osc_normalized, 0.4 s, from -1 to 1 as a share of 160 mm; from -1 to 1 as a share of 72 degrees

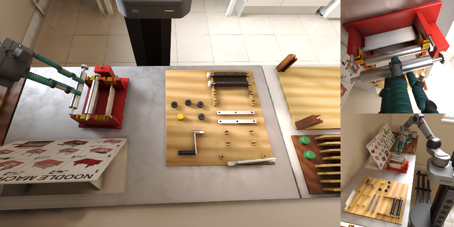R 464 -222 145, 4 62 -78, -89 -34 -31, 37. Base. Camera 764 80 632, -37 3 -93, 3 100 2

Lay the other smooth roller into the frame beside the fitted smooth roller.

[-0.004, -0.014, -0.063, 0.005, -0.001, -0.006, 0.54, 0.000, 0.000, 0.000]
